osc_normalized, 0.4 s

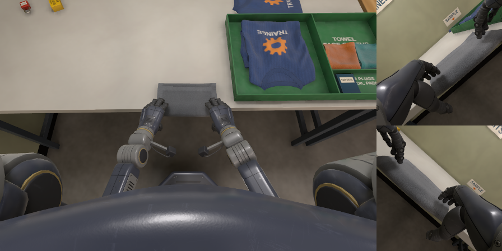R 384 -91 17, 43 11 -90, 87 23 44, 80, tips 15 -1 124, 21 95 125, 4 95 125, -12 95 121, -28 95 107. L 383 100 18, 43 -10 -90, -87 21 -44, 80, tips 15 -1 126, 21 -95 126, 4 -97 126, -12 -94 122, -28 -94 107. Base. Head 0 69. Camera 86 -1 684, 36 0 -93, 0 -100 0

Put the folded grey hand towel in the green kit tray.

[0.075, 0.017, -0.042, 0.080, -0.294, 0.000, -0.49, 0.001, 0.018, 0.003, 0.000, -0.024, 0.001, 0.000, -0.020, 0.006, 0.000, -0.020, 0.000, -0.003, -0.014, 0.006, 0.082, -0.001, -0.036, -0.072, -0.305, -0.001, -0.55, 0.000, 0.012, -0.006, 0.000, 0.020, -0.003, 0.000, 0.035, 0.000, 0.000, 0.022, 0.000, 0.003, 0.018, 0.005, 0.000, 0.000, 0.000, 0.000, 0.000]
